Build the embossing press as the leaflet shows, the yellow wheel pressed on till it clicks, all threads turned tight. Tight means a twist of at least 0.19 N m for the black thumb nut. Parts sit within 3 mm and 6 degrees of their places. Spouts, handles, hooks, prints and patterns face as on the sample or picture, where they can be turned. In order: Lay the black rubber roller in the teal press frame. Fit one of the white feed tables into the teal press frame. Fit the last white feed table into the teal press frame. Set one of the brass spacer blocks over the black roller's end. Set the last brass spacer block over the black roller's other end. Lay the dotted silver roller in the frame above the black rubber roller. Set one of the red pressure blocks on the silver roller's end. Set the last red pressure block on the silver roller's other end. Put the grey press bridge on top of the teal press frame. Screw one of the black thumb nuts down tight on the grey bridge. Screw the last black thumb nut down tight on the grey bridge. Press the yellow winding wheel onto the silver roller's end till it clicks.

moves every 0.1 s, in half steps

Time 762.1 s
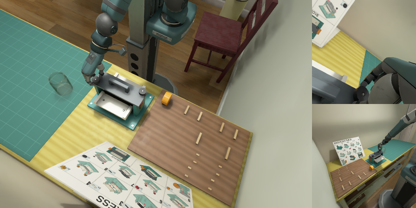C562 R454659360500600500432500426020t514523624i515571626m506545570e516549432

Rt489501500i511499500
Rt484506500i516494500
Rt485508500i514492500
Rt494510500i506491499
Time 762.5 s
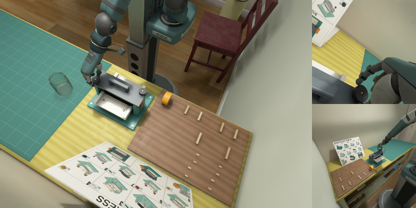C562 R454660360500600500432500427015t499526624i531567626m506545570e516549432

Rt504513500i497488498
Rt512516499i492484496
Rt514511499i492487496
Rt514510499
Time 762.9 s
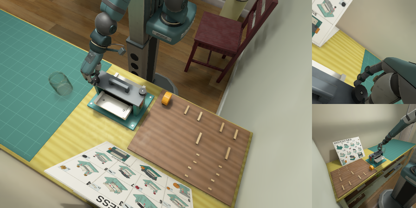C562 R454660360500600500432500427005t500533625i531561625m506545570e516549433

Rt514510498i493488495
Rt515511497i493488495
Rt516511497i492488495
Rt517512496i491488495
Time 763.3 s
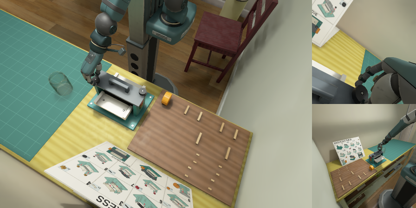C562 R454660360500600500432500427007t500531623i527562625m506545570e516549432

Rt518513496i492488495
Rt519514496i493487495
Rt521515497
Rt517514497i497488496
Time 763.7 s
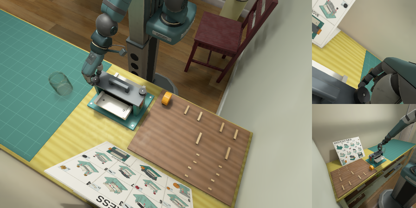C562 R455660359500600500433500426011t499528622i519564625m506545570e516549432

Rt517508500i497494498
Rt517498502i496505500
Rt517493502i496509500
hold
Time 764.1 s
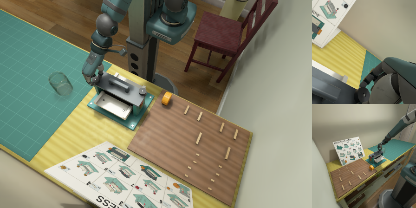C562 R455660359500600500433500426018t511524624i516569625m506545570e516549432

Rt505497500
hold
hold
hold
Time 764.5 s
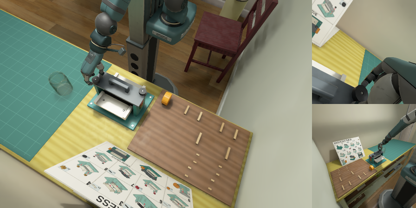C562 R454660360500600500432500427023t515521624i515573625m506545570e516549432

Rm500500502
Ri501500500
R500498500m500500502
R500488500m500500502
R500472500m500499503
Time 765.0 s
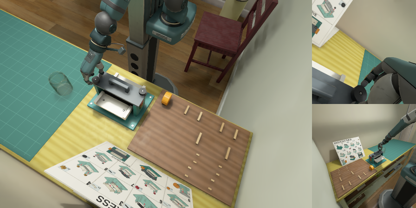C562 R454658360500600500432500427023t515521624i516573625m506544572e516549433

R500464500
R500464500
R500476500
hold
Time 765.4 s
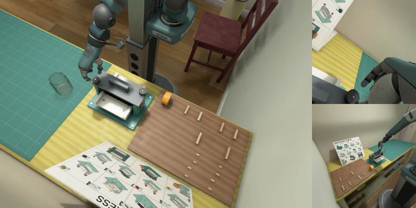C562 R454652360500600500432500427022t515521624i516573625m506543574e519547436

hold
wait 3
Rt500498501i500503501m500500502
Rt499490502i501509502m499502516
Rt500482502i503522502m498514536
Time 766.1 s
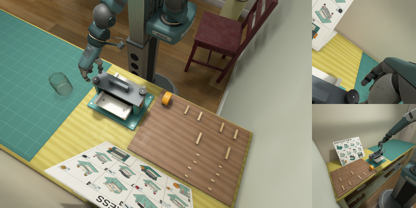C562 R454652360500600500432500427031t515515626i516579627m506543584e519547436

Rt500473499i504524499m498545546
Rt501479498i505522497m499559534
Rt500485497m500549515
hold
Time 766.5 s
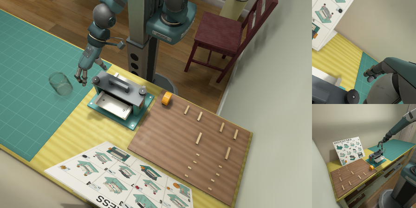C562 R454652360500600500432500427096t515490624i521604625m504602626e519547436

Rt500496499m500508499
Rt500502501i500498501m500499500
R501482498502498501500t500511501i500489501m500489499
R505458497504494501500t500510501i500490501m500494500
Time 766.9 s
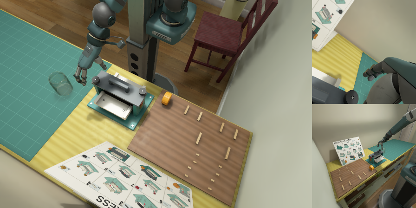C562 R454650360500600501433500426088t515495625i521598626m504599625e519547436

R516444493510486501500t500512503i500493502m500496500
R526446488517476501500t500502500i500498500m500496500
R531462485520470501500t500513501i500492501m500494500
R534478482521468500500t501526499i499483500m500489500
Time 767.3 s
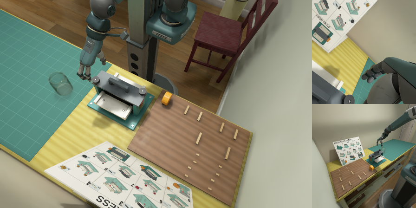C562 R459640358498599512446509416071t515506626i521590627m504594625e523545439

R534490482521468500500t500497499i500502499m500499500
R536498483521466500500
R536500486520466501500t499483498
R536502486520466501500i500504499
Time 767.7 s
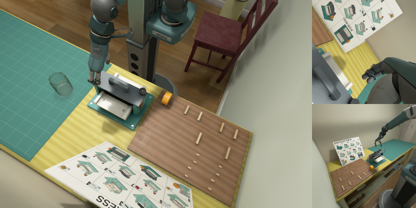C562 R466639356492596526468522408077t515501625i521593626m504593625e523546436

R536500486518466500500
R536502486520464498500
R537502487520464498500
R536502489518464500500
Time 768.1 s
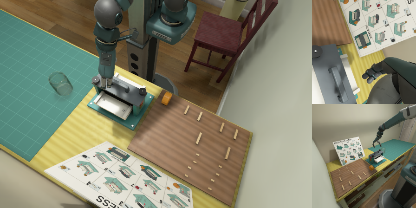C562 R473640353485592536492535407080t515499624i521594625m504594625e523547432

R538500490517466499500
R538500490517466499500
R536502491517464499500
R533502492517464499500
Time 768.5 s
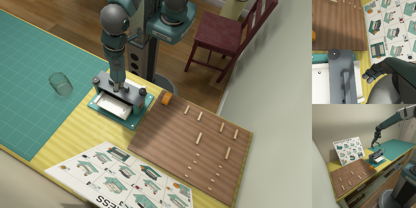C562 R479640352475587542516546413080t515499624i521594625m504594625e523549428

R535500493515464497500
R535500493517464496500
R536500494517464496500
R535500496515464497500
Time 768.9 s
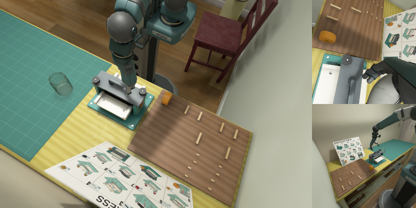C562 R486639351466583544539555426080t515499624i521594625m504594625e524550424

R535502496514464496500
R534502497515466495500
R534502497515464495500
R534500497515464495500
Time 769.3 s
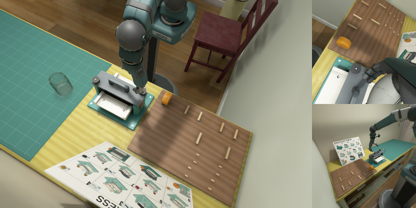C562 R493640350457580542557560445080t515499624i521594625m504594625e526552420

R534500497515464495500
R534500500515464495500
R531500500514464493500
R533500502515464492500
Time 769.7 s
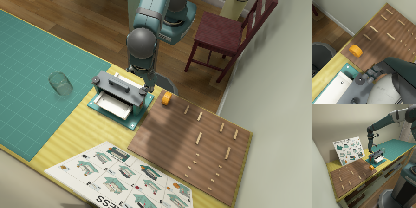C562 R500639350450578538572562468080t515499624i521594625m504594625e527553417

R533500502515464492500
R531500500515464492500
R530500502513466490500
R531502503513466490500
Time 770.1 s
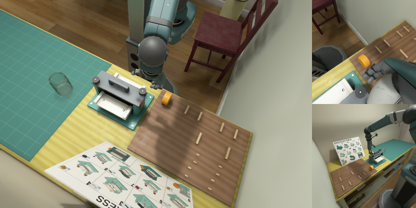C562 R506640350446577533581559494080t515499624i521594625m504594625e529555413

R531500503513464490500
R530500505515464489500
R530500505515466489500
R530500505516466487500
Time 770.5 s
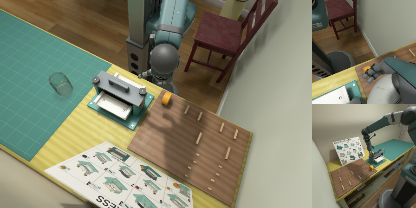C562 R513640350444579526583551521080t515499624i521594625m504594625e532556411

R529498506516466487500
R528500508515466486500
R529504509515466486500
R529506509515466486500
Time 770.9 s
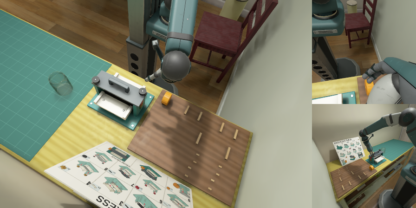C562 R519640352447582521579540547080t515499624i521594625m504594625e534558408

R529508506516468485500
R528512508516468485500
R528518508516468485500
R528524508516468482500
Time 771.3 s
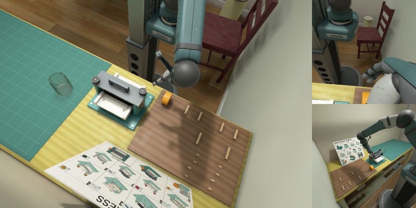C562 R526643353451585519569525568080t515499624i521594625m504594625e537560405

R528534508516468482500
R528546508516470482500
R528564508517472483500
R526584506517472483500
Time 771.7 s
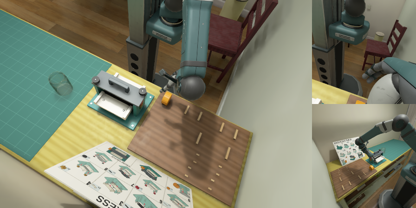C562 R532654355459589519555508583080t515499624i521594625m504594625e540565399

R520598504513478485500
R511604502508486491500
R506588502502492494500
R502566501
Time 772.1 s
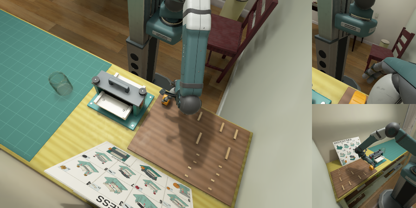C562 R535674355463591520547499588080t515499624i521594625m504594625e542575390

R500536500
R499514502500500500500
hold
hold
